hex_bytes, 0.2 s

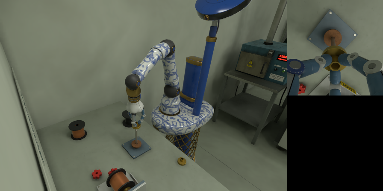R -30 604 761, 6 100 4, 74 -2 -67, 14, tips 0 -14 146, 12 7 147, -15 8 146. Base. Camera 796, 1 49 87, 100 -2 0

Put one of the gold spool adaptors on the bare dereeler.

7F97F485A800800800FF7800800800800800800800800800800800800
